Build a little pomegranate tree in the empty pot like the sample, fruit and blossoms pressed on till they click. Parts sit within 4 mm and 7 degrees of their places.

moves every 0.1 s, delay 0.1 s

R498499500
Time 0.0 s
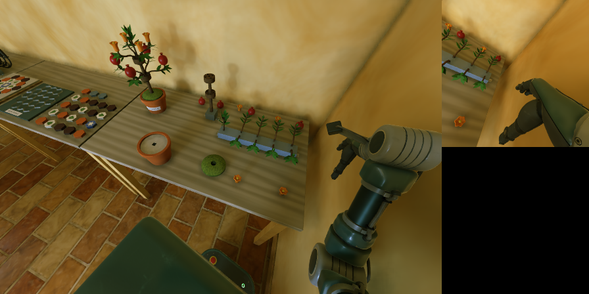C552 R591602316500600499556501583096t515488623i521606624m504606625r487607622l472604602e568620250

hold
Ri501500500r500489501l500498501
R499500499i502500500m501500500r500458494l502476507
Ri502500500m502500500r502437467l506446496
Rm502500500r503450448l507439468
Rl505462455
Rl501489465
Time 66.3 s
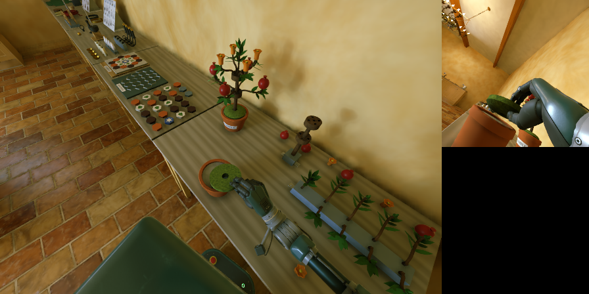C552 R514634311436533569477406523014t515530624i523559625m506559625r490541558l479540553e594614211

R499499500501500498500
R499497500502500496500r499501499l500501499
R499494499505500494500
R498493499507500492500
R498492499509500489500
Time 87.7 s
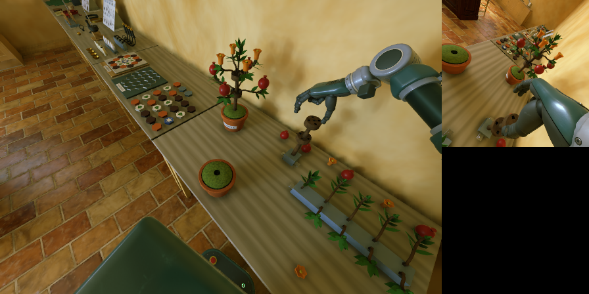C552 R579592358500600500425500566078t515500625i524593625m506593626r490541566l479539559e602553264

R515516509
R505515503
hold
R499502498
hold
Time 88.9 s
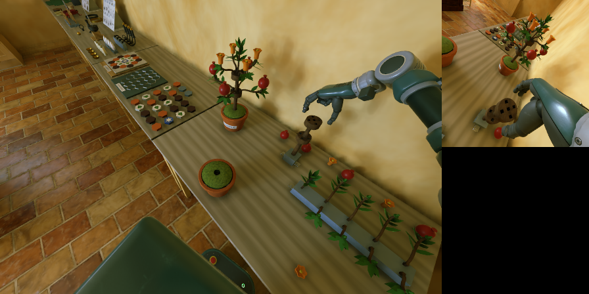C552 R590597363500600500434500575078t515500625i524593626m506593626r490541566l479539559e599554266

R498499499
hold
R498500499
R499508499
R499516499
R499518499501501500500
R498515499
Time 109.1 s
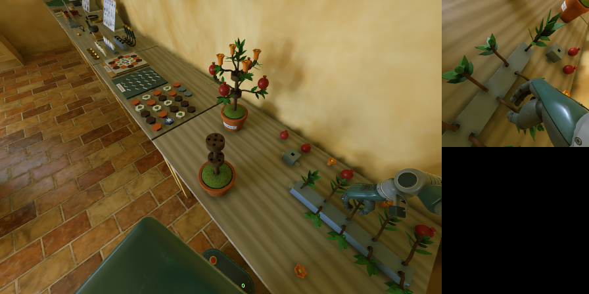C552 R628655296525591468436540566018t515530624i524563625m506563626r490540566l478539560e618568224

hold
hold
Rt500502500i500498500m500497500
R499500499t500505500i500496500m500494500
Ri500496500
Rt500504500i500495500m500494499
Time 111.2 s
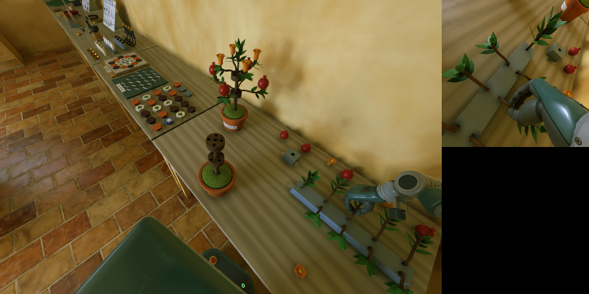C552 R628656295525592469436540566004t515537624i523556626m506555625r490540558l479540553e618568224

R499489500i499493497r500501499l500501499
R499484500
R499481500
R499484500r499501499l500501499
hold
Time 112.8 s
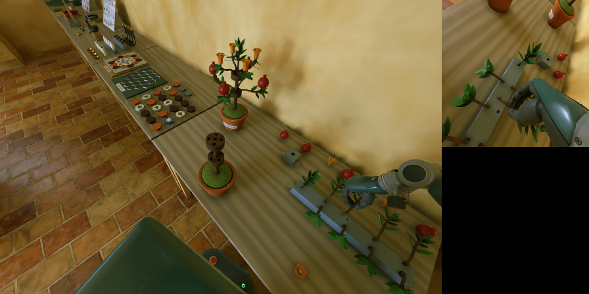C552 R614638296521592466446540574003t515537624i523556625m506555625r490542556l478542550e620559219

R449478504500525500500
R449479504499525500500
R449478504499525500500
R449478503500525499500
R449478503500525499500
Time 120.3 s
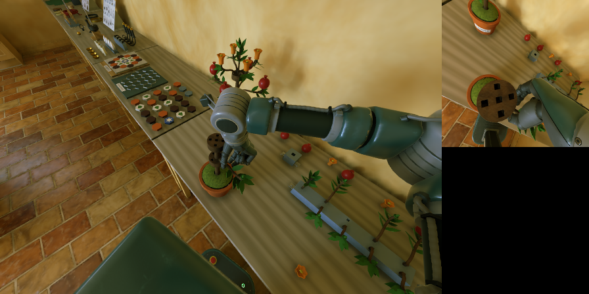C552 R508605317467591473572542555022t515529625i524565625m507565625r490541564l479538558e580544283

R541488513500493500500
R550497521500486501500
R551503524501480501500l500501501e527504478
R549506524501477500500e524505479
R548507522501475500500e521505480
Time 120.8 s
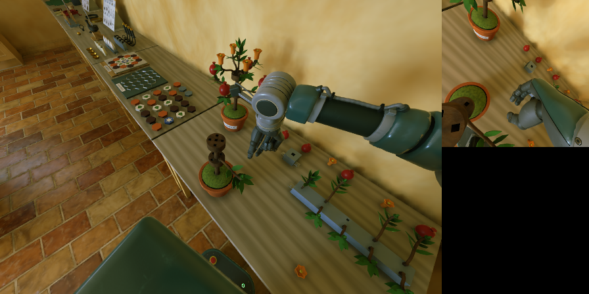C552 R530602325473590467559543569022t515528625i524565625m507565625r490541566l479539560e592543273

R548508520501475500500e520509480
R549510517501475500500
R550511514501475500500
R551513510501475500500
R551514507501475500500
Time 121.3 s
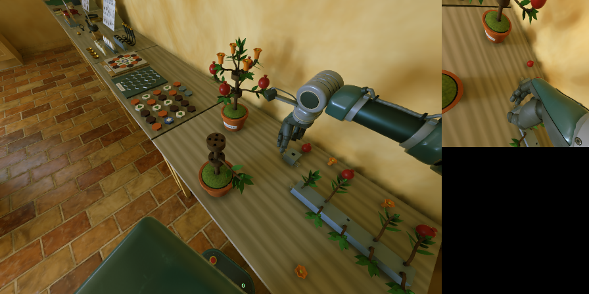C552 R556606334488591459524542587022t515528625i524565625m507565625r490541566l479539560e602547264

R550515503501475500500
R549517500501475501500e511513484
R549518497501475501500e510513484
R549521494501475500500e509512484
R546524490501475500500
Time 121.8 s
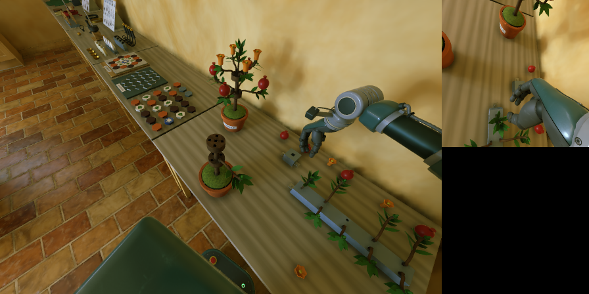C552 R582616335504591459485541590022t515528625i524565625m507565625r490541566l479539560e608554255

R543527485500475500500
R538530480500475501500
R532534475500476500500
R526537469500477500500
R520537468500480500500
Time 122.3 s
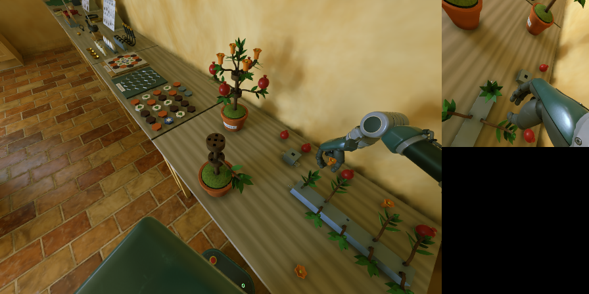C552 R602629327518591463452541578022t515528625i524565625m507565625r490541566l479539560e611562247

R516536471500486500500e505514481
R512531479500493500500
R509525486
R504516492
R501508496
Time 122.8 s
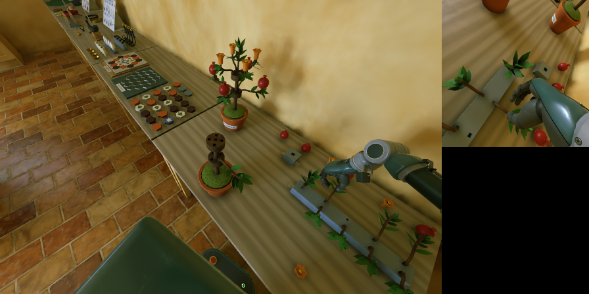C552 R611647315525591468437541566022t515528625i524565625m507565625r490541566l479539560e614569239

hold
hold
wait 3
R499498500
hold
hold
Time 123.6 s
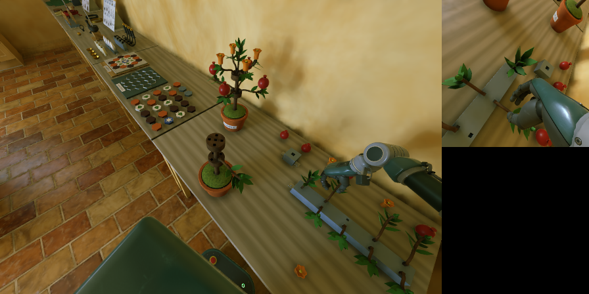C552 R611648314525591468437541566022t515528625i524565625m507565625r490541566l479539560e614570238

R498499500
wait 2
R500507497t500502500i500498500m500498500
R502514495501500500500
R503516493i500499500
R503513495
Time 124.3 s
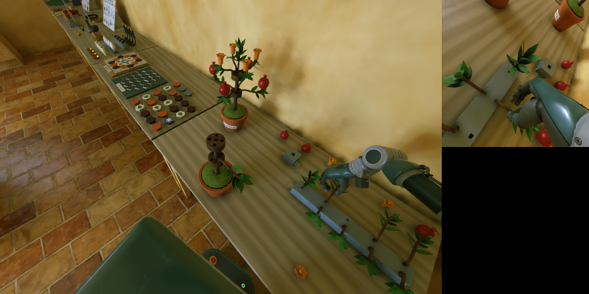C552 R612651313525591468437540566018t515530625i524563625m507563625r490541566l479539560e614572238

R502509496
R500507497
hold
hold
hold
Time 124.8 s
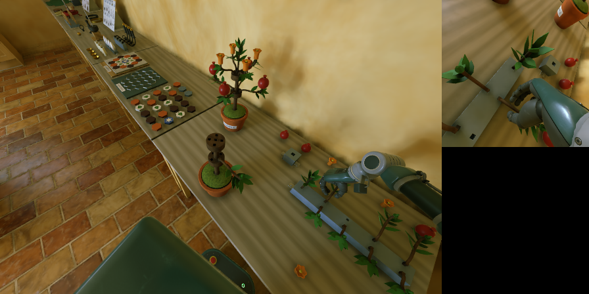C552 R613655312525592468437540566018t515530625i524563625m507563625r490541566l479539560e613574237

Rt500503500i500497500m500497500
Rt500506500i500495500m500495500
R499500500i500495500m500495500
Rt500506500i500494500m500494500
Rt500505500i500494500m500494500
Rt500501500i500498500m500494500
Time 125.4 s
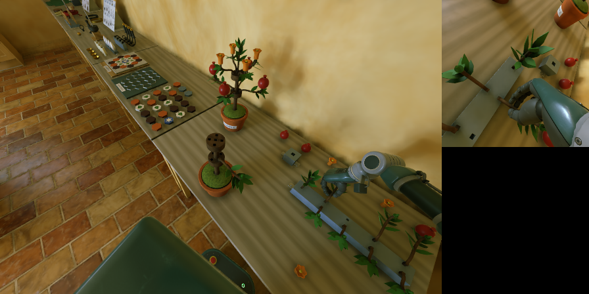C552 R613655312525592468437540566006t515536625i524557626m507557626r490541566l479539560e613574237

Rt500506498i499498499m499498499
Rt501512496i499496498m499497497r500500498l500500498
Rt501517494i498493497m499495496r500500497l501500497
Rm499493496
Rt501516494i498492497r500500497l501501497
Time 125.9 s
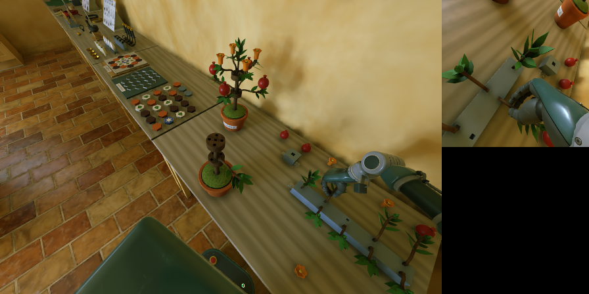C552 R613655312525592468437540566004t515538625i524556626m506555625r490541563l479539558e613574237

Rr500500497
Rm500493497l500500498
Rr500500497l500500498
hold
Rt501515495r500501497l500501498
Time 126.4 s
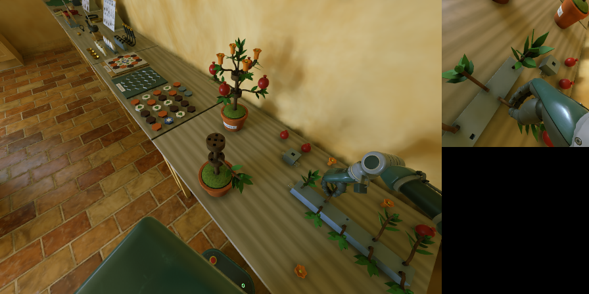C552 R613655312525592468437540566003t515538624i523556625m506556625r490541560l479540555e613574237

hold
R499497500r500501498l500501498
R499493500
R499488500
R499484499r499501499
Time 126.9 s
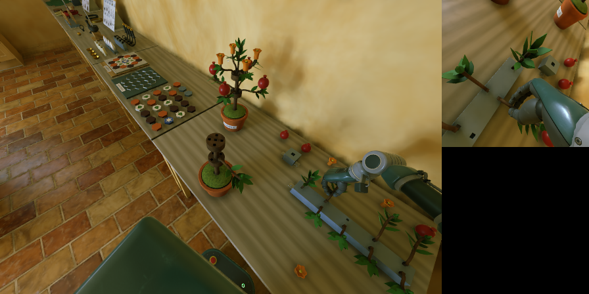C552 R613654312525592469437540566003t515538625i523556625m506556625r490542557l478541552e613574237

R499482499
R498485499
Re501494501
hold
hold
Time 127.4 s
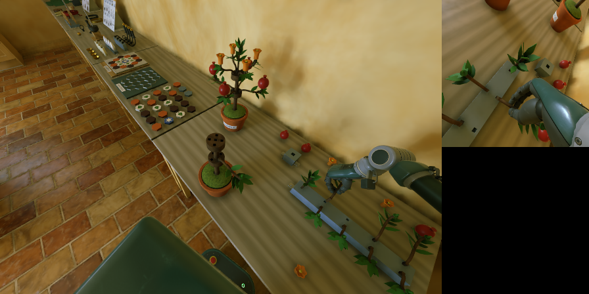C552 R613648312525592469437540566003t515538625i523556625m506556626r489542556l478541551e615570235

hold
R496487500
R492473500
R484456501
R476447501
R468443505500501500500e503475501
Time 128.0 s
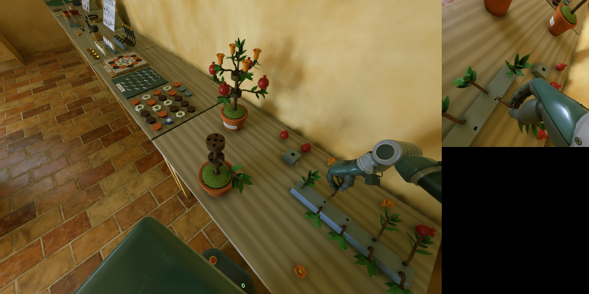C552 R610639312525592469437540566003t515538625i523556625m506556626r489542556l478541551e616566234

R462445510501502499500e500475510
R454453516501502499500e496478519
R449460521500502499500
R444469525500503500500
R442474528501503499500
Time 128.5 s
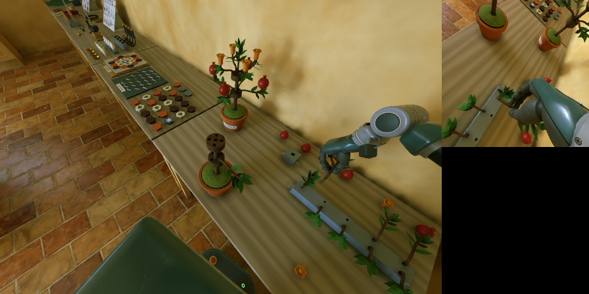C552 R591614318525592469439540568003t515538625i523556625m506556626r489542556l478541551e615555240

R440480528
R440482527501502499500e475488543
R439485527501502499500e473488541
R438487527501502499500e469490541
R437489526501502499500e464492542
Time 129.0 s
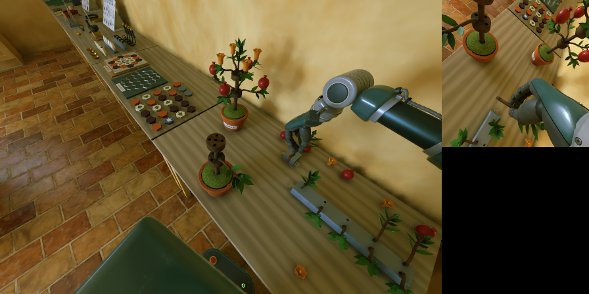C552 R562603332526592469443540571003t515538625i523556625m506556626r489542556l478541551e605549260

R437491526501502499500e460493541
R437492524501502499500e458493537
R438493520
R445495509
R453497497
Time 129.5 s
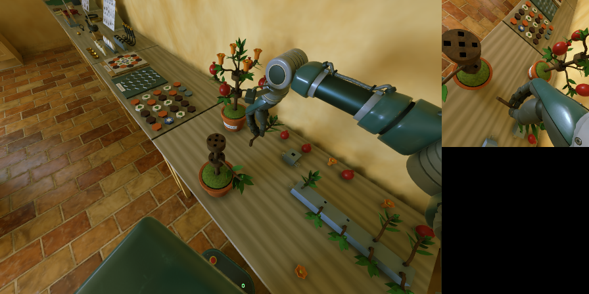C552 R531599344526591469445540573003t515538625i523556625m506556626r489542556l478541551e585545279

R466500489
R477501488
R489501492
hold
R499500498
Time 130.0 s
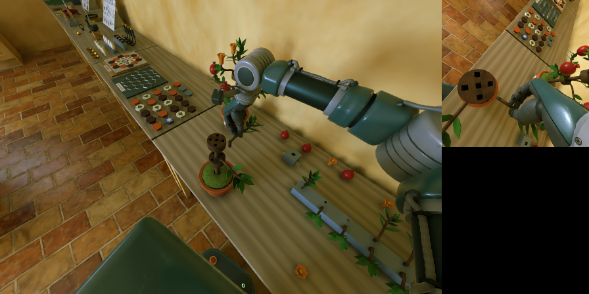C552 R516598342526592469445540573003t515538625i523556625m506556626r489542556l478541551e578545284

hold
Ri499493498m499492496r500501500
hold
hold
R500500499
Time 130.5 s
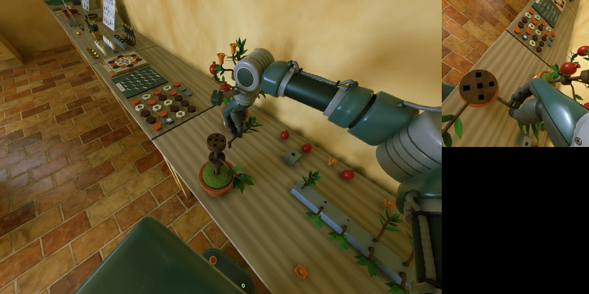C552 R515598342526592469445540573003t515538625i523556626m506556625r490543556l478541551e578545284

hold
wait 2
R493501494500500501500
R487501489
R485502487500501502500
R486501489e501498499
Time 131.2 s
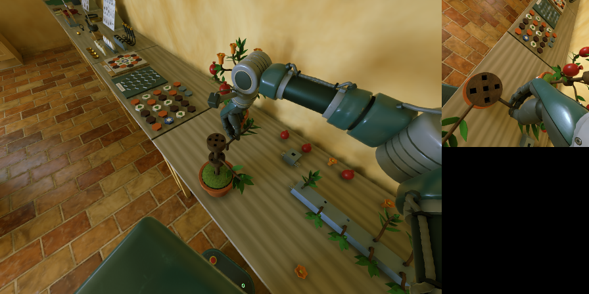C552 R513599339525592469445540573003t515538625i523556626m506555625r490543556l478541551e578545284

R490501492
R492500494500500501500
hold
hold
hold
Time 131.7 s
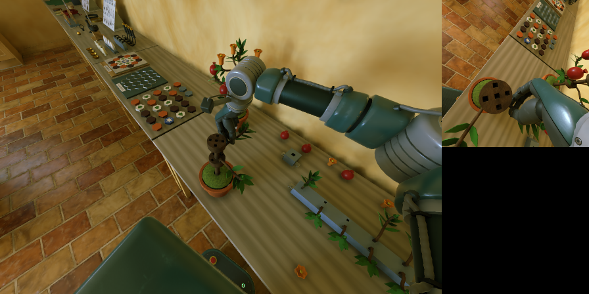C552 R509600336523592469445538574003t515538625i523556626m506555625r490543556l478541551e578545284

R498501499501500500500
R497501498
R498502498
R499502499
R499503500
R499503499
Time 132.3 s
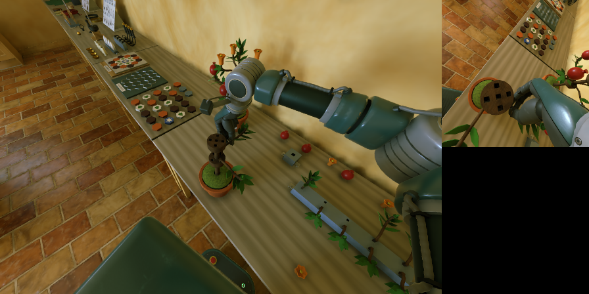C552 R508601336523593470445538574003t515538625i523556626m506555625r490543556l478541551e578546284

R499504499
R499504499
R499503499
hold
R499500499
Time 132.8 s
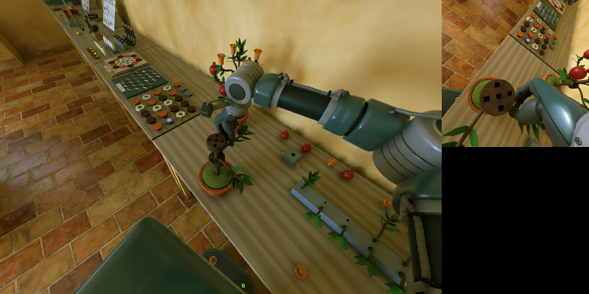C552 R508602336523593470445538574003t514538625i523556626m506555625r490543556l478541551e578547284

hold
hold
R499502499
R499505499t500514495i499492497m500492496
R499507499
R499507499
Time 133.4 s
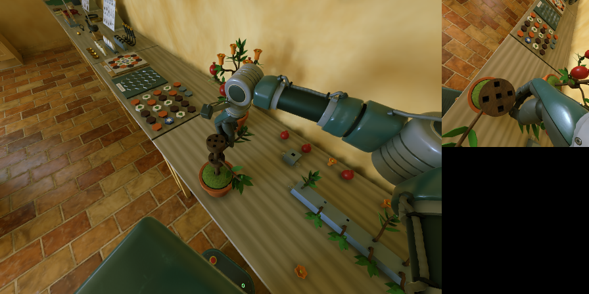C552 R508604336523593470445538574003t514538625i524556626m506555625r490543556l478541551e578547284

R499506499
R499505499
hold
hold
hold
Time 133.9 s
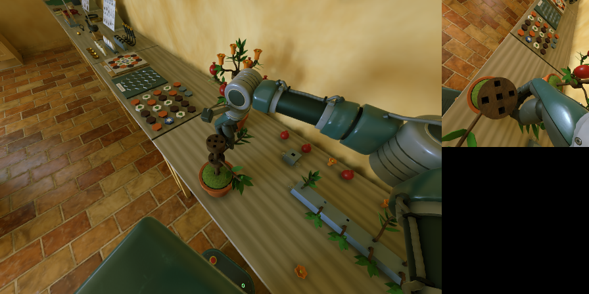C552 R508606336523593470445538574003t514537625i524555625m506555625r490543556l478541551e578549284

Rt501508498i499496499m500496499
Rt500501500i500500501m500499500
Rt500499500i500501500m500501500
Rt500499499i500502499m500502499
Rt500498499i500502499m500502499
Rt500498500i500503500m500503500
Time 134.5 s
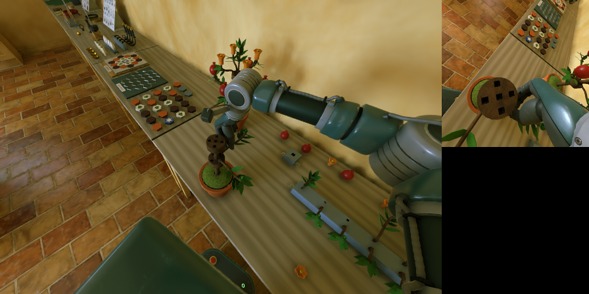C552 R508606336523593470445538574007t514535625i524557626m506557625r490543556l478541551e578549284

Rt500493500i500508500m500508500r500498503l500499502
Rt501494500r500497504l501497503
Rr500497504l501498505
Rr500499505
R500494501r500500504l501500503
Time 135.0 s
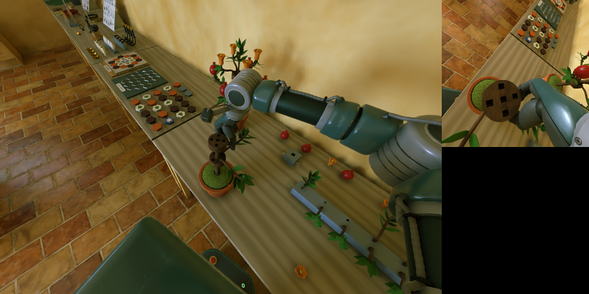C552 R508606336523593470445538574021t514529624i524565625m506565625r490540559l478539554e578549284

R502483505r500501503l500500502
R507472499501504500500r500500502l500500502
R514468483501510500500r500500502
R523473470501517500500l500500501e530479478
R532483468502524500500e535481472
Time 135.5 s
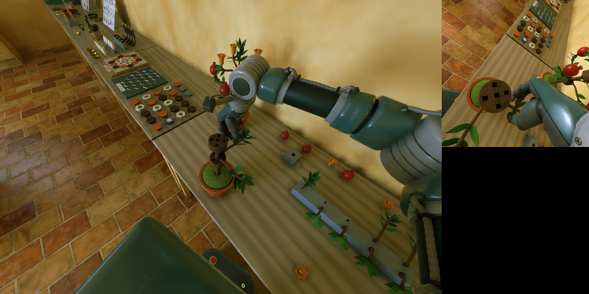C552 R510599336521593470447537576023t515528624i524566625m506565625r490540565l478539559e581544282

R537495472502529500500
R538504476502532500500
R537510479502532499500
R537513480501532498500
R536515481501531498500
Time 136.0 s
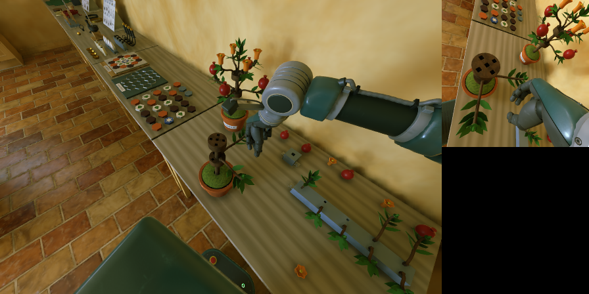C552 R526594322506594467487534593023t515528624i524566625m506565625r490540566l478539559e597538268

R535517481502531498500
R535518480502532498500
R535518480501532498500e516505477
R534518481501532498500e514504478
R534519482501531497500
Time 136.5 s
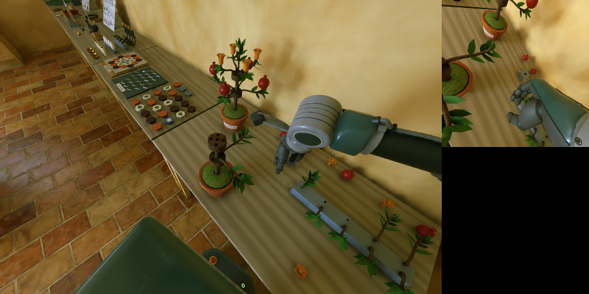C552 R547603312489595472544530585023t515528624i524566625m506565625r490540566l478539559e608541255

R534520481500531497500
R534519481500532497500
R533519481500532497500
R533519481500532497500
R533520481500531497500e508509481
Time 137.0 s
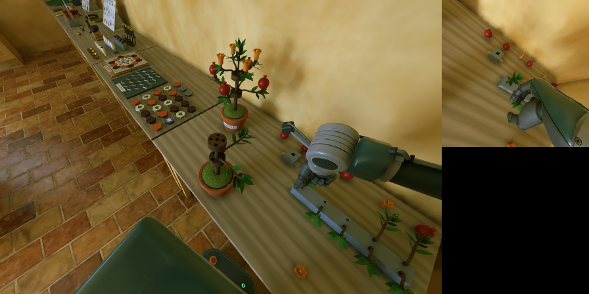C552 R564613303480596481583527549023t515528624i524566625m506565625r490540566l478539559e613546245

R534519481500531497500
R534519481499531497500
R533520481498532497500
R533520481498532497500
R533519481499532498500
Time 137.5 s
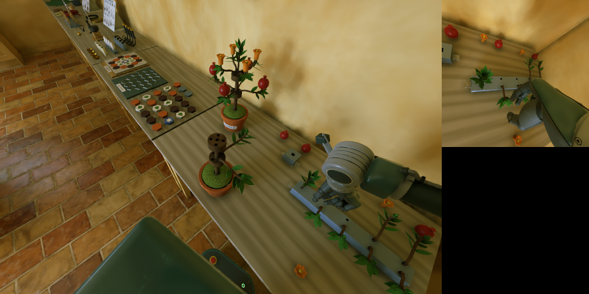C552 R582623294477597492597523497023t515528624i524566625m506565625r490540566l478539559e617552235

R533519481498531498500e504507483
R533519481498531498500
R533519482498530498500
R534520481498529498500
R533522482498524499500
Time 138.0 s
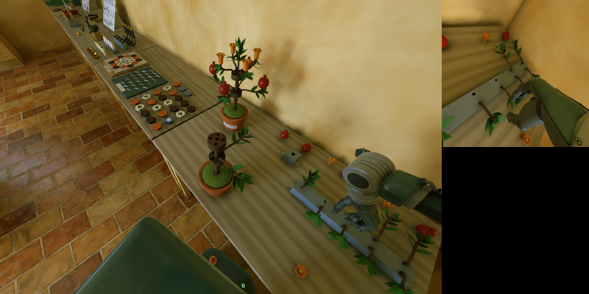C552 R599633285479598502582519446023t515528624i524566625m506565625r490540566l478539559e619556226

R530524483499516499500
R521524487499508499500
R509523493500503499500
R500517498
R498508501
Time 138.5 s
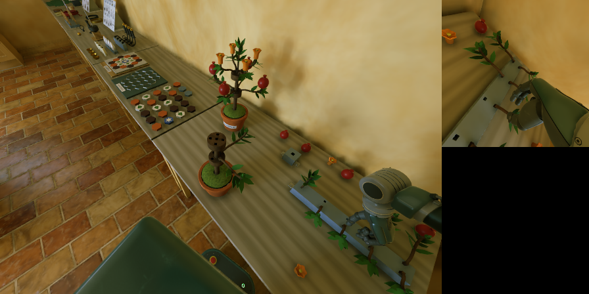C552 R612644278481598505566517427023t515528624i524566625m506565625r490540566l478539559e619561221

R498501501500500500500
R499499500
hold
R498500500t500502500i500498500m500498500
R496507501t500504499l501500500e499501505
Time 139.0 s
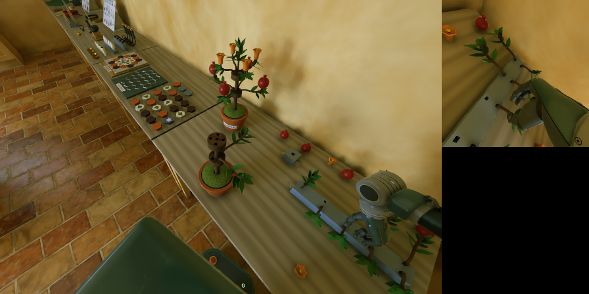C552 R612647278480598505566517426023t515528624i524566625m506565625r490540566l478539559e619562221

R495513501t500502500e498504508
R495515501t500503499i499498499
R496513500t501508498i499496499m500497499r500501498l500501498
R496510500t500501500i500499500m500499500r500500501l500500501
R497507500t500503499i500498500m500498499r500500499l500500499
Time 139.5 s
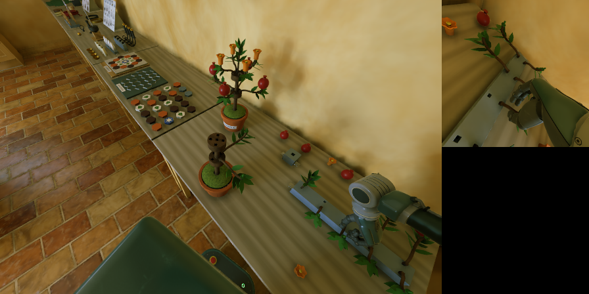C552 R611653278480598505566517426014t515533623i523562625m506563625r490540565l479539559e619565223

Rt499495502i500502501m500501501r500500501l500500501
hold
Rt500496501r500500501
Rm500501500
hold
R499500500t500505500i500495500m500495500
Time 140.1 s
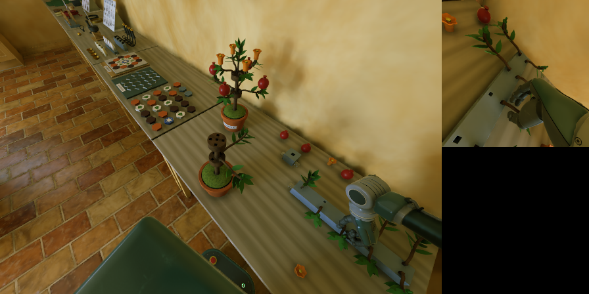C552 R610655278480598505566517427018t515531624i523563626m506563625r490540566l478539559e618566224

hold
Ri500494500m500495500
Rt500504500i500494500m500494500
Rt500504500i500494500m500495500
Rt500499500i500499500m500494500
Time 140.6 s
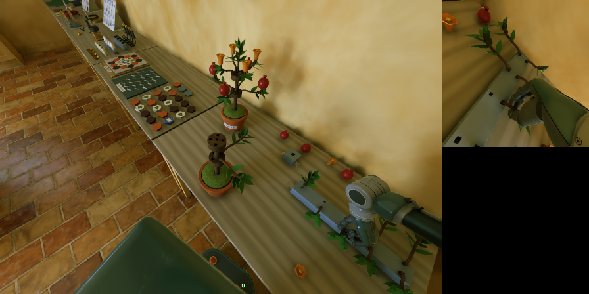C552 R610655278480598505566517427006t515535625i524556626m506556626r490540566l478539559e618566224

R498500500t500504499i500497499m500498499
R498500500t501510497i499494498m500497498r500500498l501500499
Rt501516495i499492497m499495497r500500497l501500497
Rt501516494m499494496
Ri498491496m499493496r500500497l501500497
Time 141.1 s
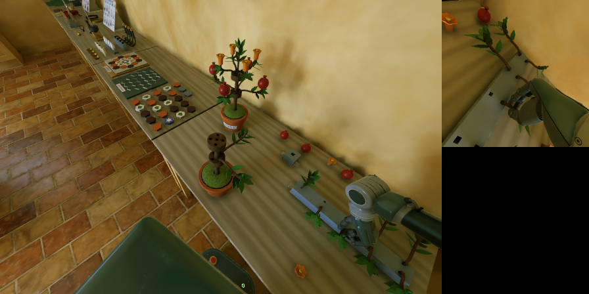C552 R610655279480598505566517426004t515536625i524555626m506555626r490540564l479539557e618566224

Rr500500497
Rt501515495l500500498
Rm500493497r500500497l500500498
hold
Ri498491497r500501497l500501498
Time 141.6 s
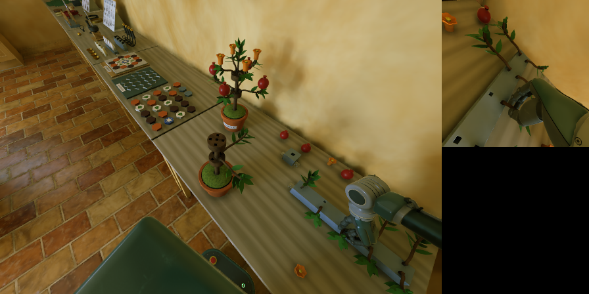C552 R610656278481598505566517426003t515537624i524555626m506554625r490540560l479540554e618566224

hold
R498499500
Rr500501499l500501499
hold
hold
R498498500r499501499l500501499
